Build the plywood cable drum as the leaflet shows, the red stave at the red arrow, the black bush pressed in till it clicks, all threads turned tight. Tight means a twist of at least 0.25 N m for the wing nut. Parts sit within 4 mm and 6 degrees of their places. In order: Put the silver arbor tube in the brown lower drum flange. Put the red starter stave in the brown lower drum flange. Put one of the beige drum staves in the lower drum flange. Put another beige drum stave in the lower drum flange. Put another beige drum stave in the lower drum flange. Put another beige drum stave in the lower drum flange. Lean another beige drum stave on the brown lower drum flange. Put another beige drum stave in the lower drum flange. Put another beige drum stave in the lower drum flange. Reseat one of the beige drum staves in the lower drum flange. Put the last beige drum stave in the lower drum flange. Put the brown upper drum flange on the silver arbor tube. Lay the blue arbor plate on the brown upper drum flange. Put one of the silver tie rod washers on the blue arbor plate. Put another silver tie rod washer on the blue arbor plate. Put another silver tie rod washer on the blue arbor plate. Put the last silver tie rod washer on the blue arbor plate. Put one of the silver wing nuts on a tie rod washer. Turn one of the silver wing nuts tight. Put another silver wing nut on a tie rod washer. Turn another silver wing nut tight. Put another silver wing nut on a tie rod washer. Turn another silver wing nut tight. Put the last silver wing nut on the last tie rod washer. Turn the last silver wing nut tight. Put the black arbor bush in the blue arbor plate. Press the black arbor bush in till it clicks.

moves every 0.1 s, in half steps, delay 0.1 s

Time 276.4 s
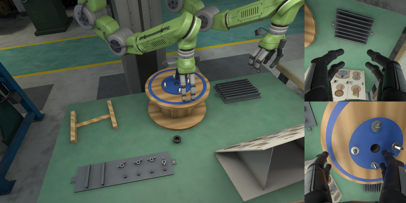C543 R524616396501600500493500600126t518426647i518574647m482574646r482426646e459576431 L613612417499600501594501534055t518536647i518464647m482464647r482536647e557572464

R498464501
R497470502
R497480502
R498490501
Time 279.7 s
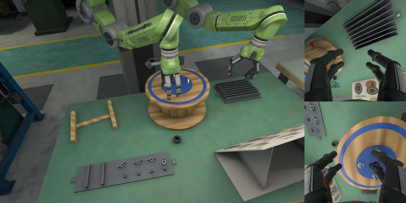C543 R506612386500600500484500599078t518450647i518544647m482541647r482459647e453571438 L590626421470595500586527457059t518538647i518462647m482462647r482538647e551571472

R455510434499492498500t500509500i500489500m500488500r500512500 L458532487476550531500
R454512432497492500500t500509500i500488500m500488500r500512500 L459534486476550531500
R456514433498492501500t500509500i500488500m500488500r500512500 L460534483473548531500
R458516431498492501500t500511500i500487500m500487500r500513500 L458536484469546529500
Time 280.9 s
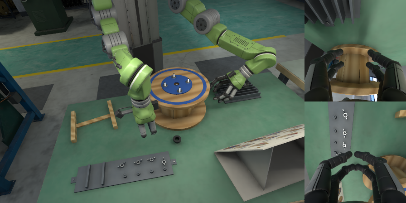C543 R481631346500600501470499595006t518486645i518508644m482509645r482491645e455575417 L565646411431572498505502400059t518538647i518462647m482462647r482538647e557575465

R469546453497496500500
R474544459497496500500
R480542467
R485540474497498500500
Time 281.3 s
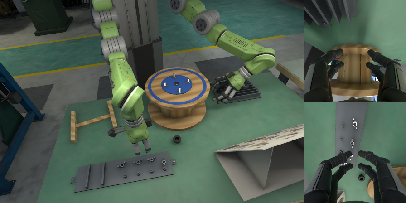C543 R475640336500600501467500594015t518484646i518516646m482515647r482485647e454576410 L565646411431572498503501400059t518538647i518462647m482462647r482538647e557576465

R490536483
R493532490
R496526498
R498520501
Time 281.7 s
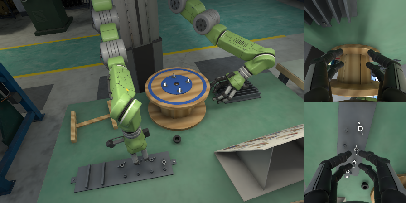C543 R474647333500600500467500594016t518484646i518516647m482516647r482484647e454577408 L565646411431572498504501400059t518538647i518462647m482462647r482538647e557576465

R500512503
L498500501
hold
hold
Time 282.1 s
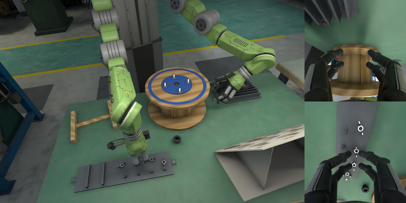C543 R474649333501600500467500594016t518484646i518516647m482516647r482484647e454578408 L565646411431572498504501400059t518538647i518462647m482462647r482538647e557576465

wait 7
R488508501e498516497 Le498512501
R476518501501500502500e493516498
R476524501
R484522499
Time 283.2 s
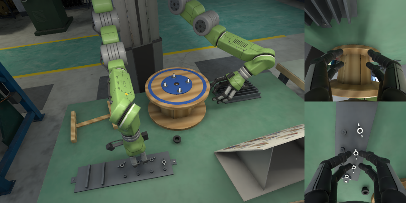C543 R471652333500600500467500594016t518484646i518516647m482516647r482484647e453580408 L565646411431572498504501400059t518538647i518462647m482462647r482538647e557577465

R491526502
R498522501
R500514503
hold
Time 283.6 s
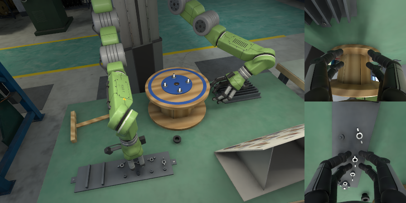C543 R470657333500600501467499594016t518484646i518516647m482516647r482484647e453581407 L565646411431572498504501400059t518538647i518462647m482462647r482538647e557577465

hold
hold
Rt500504500i500495500m500495500r500505500
hold
Rt500504500i500495500m500495500r500505500
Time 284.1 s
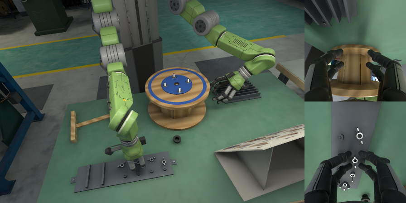C543 R470657333500600500467500594012t518486646i518514647m482514647r482486647e453581407 L565646411431572498504501400059t518538647i518462647m482462647r482538647e557577465

Rt500504500i500495500m500495500r500505500
Rt500504500i500495500m500495500r500505500
Rt500504500i500495500m500495500r500505500
Rt500504500i500495500m500499500r500501500
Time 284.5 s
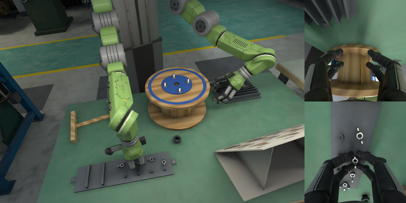C543 R470657333500600500467500594001t518491646i518508647m482509647r482491647e453581407 L565646411431572499504501400059t518538647i518462647m482462647r482538647e557577465

Ri500499500m500498499r500502499
R500488503t500509495i500486492m500484492r500516492
R500470503t500521487i500469479m500466478r500534478
R504448509t500522485i500466475m500463474r500537474
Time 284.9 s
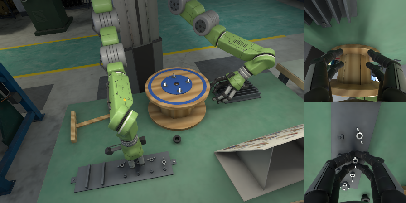C543 R470655333500600500467500594000t518495645i518504645m482507646r482493646e453581408 L565646411431572499504501400059t518538647i518462647m482462647r482538647e557577465

R511432524500498500500t500521487i500469478m500465476r500535476 L500498503
R522422546500494500500t500523485i500465474m500462472r500538472
R534422572500490500500t500526481i500461469m500458467r500542467
R543424590502488499500t500529478i500458464m500455462r500545462
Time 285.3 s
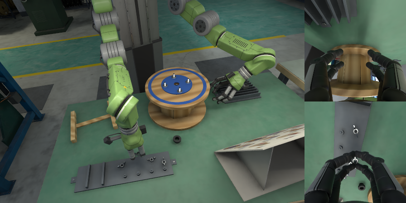C543 R473641339500600499464501593000t518495645i518504645m482506646r482494646e453580417 L565646411431572499504501400059t518538647i518462647m482462647r482538647e557577465

R548426599503488500500
R552430601503488500500
R553432603503488500500t500529479
R551436604503488500500 L490500500
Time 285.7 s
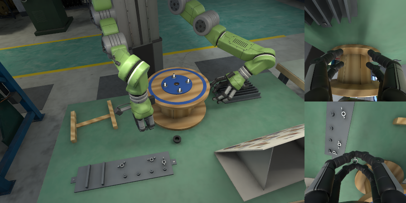C543 R483626360500600499456501590000t518495644i518504645m482506646r482494646e451577431 L565646412430572499503501400059t518538647i518462647m482462647r482538647e557577465

R554442607503488500500 L473504501
R557452612504486499500 L457508500
R559464614504488499500 L448510501497500500500
R561472617503488500500 L447510500
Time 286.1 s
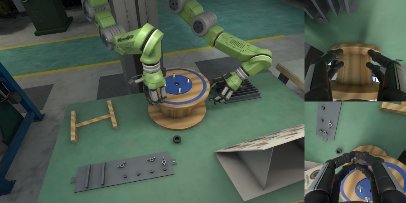C543 R495615382500600499448501586000t518495645i518504645m482506646r482494646e448573442 L559647411431572499503501400059t518538647i518462647m482462647r482538647e552579468

R561478617502488499500 L447510500e470522520
R561482614502488499500e491490514 L456512498
R560484613503488500500 L468514501
R554488605503490500500 L483514500
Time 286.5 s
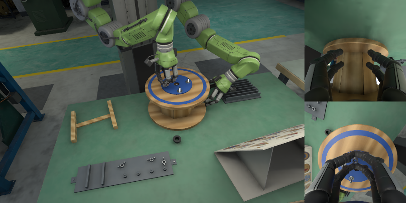C543 R508610405500600498441501581000t518495645i518504645m482506646r482494646e446571445 L549650411431572498503501400059t518538647i518462647m482462647r482538647e547584471

R544496592503492498500 L490516503
R534500575503492498500 L494516502
R522506556 L496514501
R512508539502496499500 L496510501
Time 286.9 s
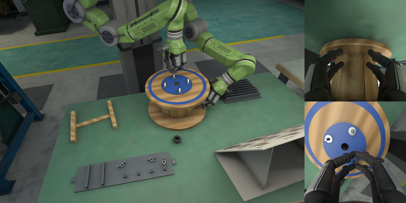C543 R517610423500600499437501577000t518495645i518504645m482506646r482494646e448572446 L547653411430572498503500400059t518537646i518462647m482462647r482538647e546588472

R506506521 L497510502
hold
L497510502500500500500t500501500
hold
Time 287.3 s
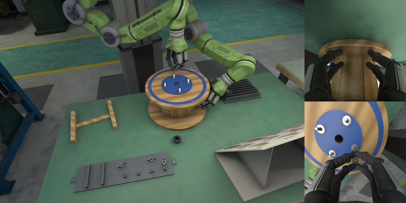C543 R518611427501600499436501577000t518495645i518504645m482506646r482494646e448573446 L547653411431572498504501400059t518537646i518461646m482462647r482538647e546589472

Lt501502501
hold
Li500502501
hold
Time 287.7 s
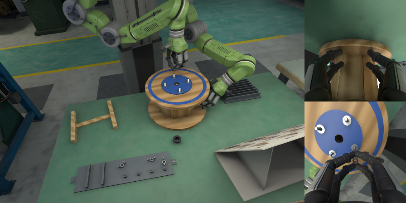C543 R518611427501600500436501577000t518495645i518504645m482506646r482494646e448573446 L547653411431572497504500400059t518537647i518461646m482462647r482538647e546589472

Lt501503500
hold
Li500502501
Lt501503501
R500500500
Li500502501
R500502497
Lt501504500
hold
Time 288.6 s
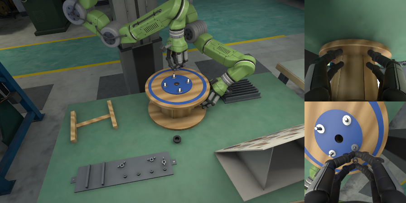C543 R519611426501600500436501577000t518495645i518504645m482506646r482494646e448574446 L547653411431572498504501400059t518537647i518462647m482462647r482538647e546589472

hold
R489500488 Li500502501
R477502480 Lt502504501
R475506477 L497510502
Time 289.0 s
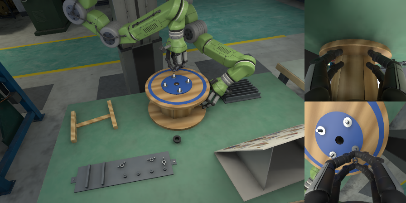C543 R516611424501600500436501577000t518495645i518504645m482506646r482494646e446574446 L547653411431572498504501400059t518538646i518462647m482462647r482538647e546589472

R480508480
R489512488
R496514495
R500510497
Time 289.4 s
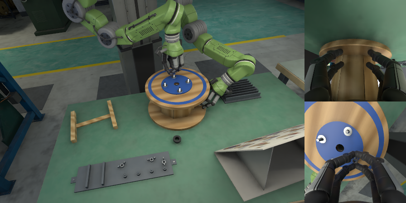C543 R514613422501600500436501577000t518495645i518504645m482506646r482494646e444575447 L547653411431572498503500400059t519538647i518462647m482462647r482538647e546589472

Rr500544463 Li500502500
Lt501504500
hold
hold
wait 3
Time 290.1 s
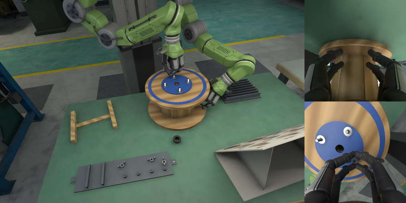C543 R514614422501600500436501577000t518495645i518504645m482506646r482494646e444575447 L547653411431572498504500400060t519538646i518462646m482462647r482538647e546589472

hold
R500506497
R500510497
R500512497
R499512498
hold
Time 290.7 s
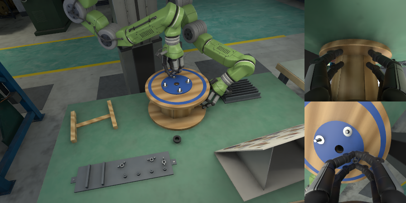C543 R514616422501600500436501577000t518495645i518504645m482506646r482494646e444577447 L547653411431572498504500400060t519538646i518462646m482462647r482538647e546589472

R499502496
Li500501501
Lt500503501
Ri500458465m500456463
Rt500521486i500468476m500465475r500535475
Rt500505497i500490494m500487493r500512493
Rt500492502i500508501m500505500r500494500
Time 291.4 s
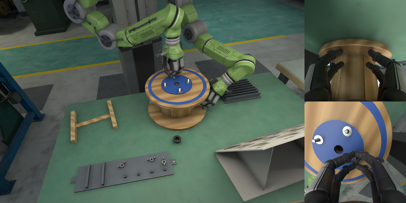C543 R514616422501600500436501577000t518494645i518504645m482507646r482494646e444577447 L547653411431572498504500400059t518538647i518462647m482462647r482538647e546589472

Rt500492502i500510502m500508501r500492501
Rm500508501r500491501
Ri500505501r500495501
R500500500m500501500 Li500501501
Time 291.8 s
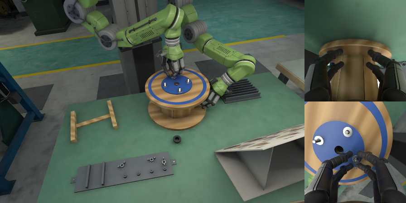C543 R514617421501600500436501577011t518487647i518513647m482515647r482485647e444577447 L547653411431572498504501400059t518538647i518462647m482462647r482538647e546589472

R500498500r500501500 Lt501504500
R500490500
R500480500
R500476500 Li500501500
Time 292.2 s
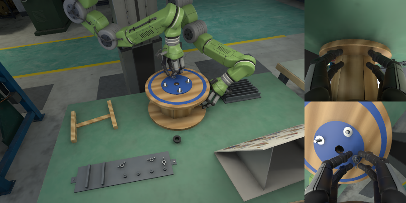C543 R514614422501600500436501577012t518486647i518514647m482515647r482486647e444576447 L547653411431572498504501400060t518538646i518462647m482462647r482538647e546589472

R500480500
R499488498
Lt501503501
hold
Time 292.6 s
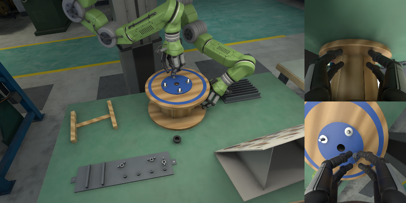C543 R514612421501600500436501577012t518486647i518514647m482515647r482486647e445574447 L547653411431572498504500400060t518538647i518462646m482462647r482538647e546589472

R500500500
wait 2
R498500501500480500500t500505500i500495500m500495500r500505500
R500498503500460500500 Li500501501
R501498504499444498500t500505500i500495500m500495500r500505500
